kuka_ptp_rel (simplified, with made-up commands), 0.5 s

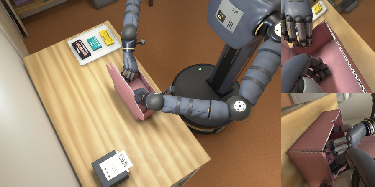R joints 68 45 -85 97 -104 26 125, 604 -96 836, 64 8 -77, -6 100 6, 11, tips 14 32 124, 20 57 125, 6 58 125, -13 58 122, -30 56 109. L joints 71 26 -83 70 -77 56 128, 585 44 798, 0 -1 -100, -8 100 -2, 52, tips 18 -12 124, 21 -79 125, 4 -80 125, -12 -80 121, -28 -82 109. Torso joints 634. Base. Camera 865 504 1891, -24 -41 -88, -85 52 -1

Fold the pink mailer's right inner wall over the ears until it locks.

R: PTP_REL {A1 9.62, A2 -9.06, A3 1.12, A4 -8.82, A5 21.49, A6 24.22, A7 6.42}
R: GRIP(50.3)
R: SET_thumb({thumb_x 0.9, thumb_y -15.9, thumb_z -0.1})
R: SET_index({index_x 1.0, index_y 21.0, index_z -0.1})
R: SET_middle({middle_x -1.3, middle_y 20.7, middle_z 0.0})
R: SET_ring({ring_x -0.1, ring_y 20.0, ring_z 0.1})
R: SET_little({little_x 0.9, little_y 25.3, little_z 0.6})
L: PTP_REL {A1 6.55, A2 5.94, A3 1.36, A4 11.06, A5 0.91, A6 4.00, A7 9.20}
L: GRIP(41.7)
L: SET_thumb({thumb_x -0.5, thumb_y -4.6, thumb_z -0.2})
L: SET_index({index_x 0.2, index_y 4.4, index_z 0.0})
L: SET_middle({middle_x 0.0, middle_y 4.4, middle_z 0.2})
L: SET_ring({ring_x 0.0, ring_y 5.1, ring_z 0.0})
L: SET_little({little_x -0.1, little_y 5.2, little_z 0.0})
SET_base({forward -0.1, left 0.0, turn_left -0.05})
